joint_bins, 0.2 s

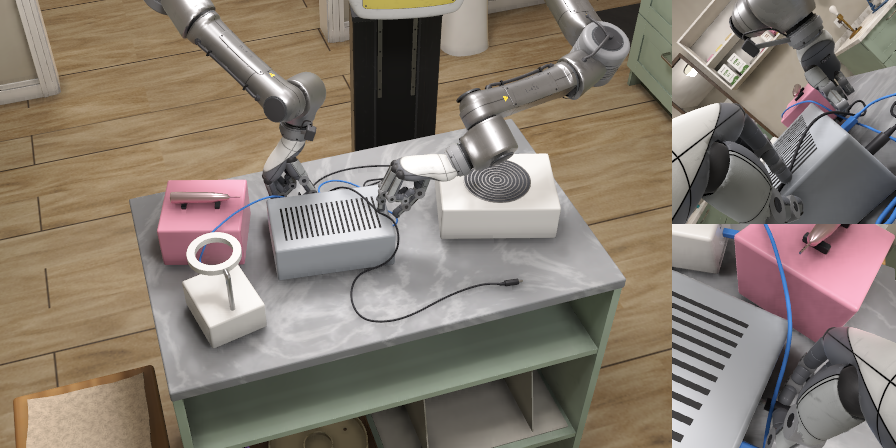R joints 87 67 -102 101 -103 66 -30, 601 -285 37, 22 40 -89, 5 -91 -40, 0, tips 18 41 122, 19 61 124, 7 49 67, -12 47 60. L joints 66 31 -61 86 103 -31 -47, 692 -114 91, 20 -48 -85, 3 87 -48, 7, tips 16 -34 135, 16 -67 136, 7 -47 80, -11 -43 71. Torso joints 709. Base. Camera 2025 -300 1338, -72 4 -69, 8 100 -3

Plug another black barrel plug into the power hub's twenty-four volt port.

131 126 124 125 131 125 126 0 128 129 128 129 127 128 128 128 128 128 128 128 128 128 128 128 128 128 128 17 128 128 128 128 128 128 128 128 128 128 128 128 128 128 128 128
